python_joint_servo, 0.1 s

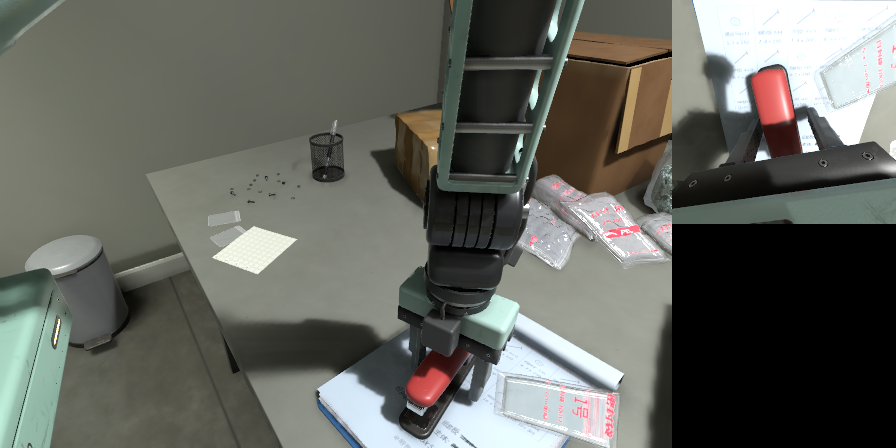R joints 9 54 18 118 -55 17 27, 640 -76 33, 0 1 -100, 49 -87 0, 62. Torso joints 717. Camera 413 -332 443, 31 79 -52, 92 -39 -5
arm.servo_j([0.153, 0.935, 0.306, 2.059, -0.968, 0.293, 0.466])
arm.gripper.move(0.062)
torso.move(0.717)

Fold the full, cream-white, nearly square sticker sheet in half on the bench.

arm.servo_j([0.193, 0.888, 0.358, 2.078, -0.933, 0.339, 0.429])
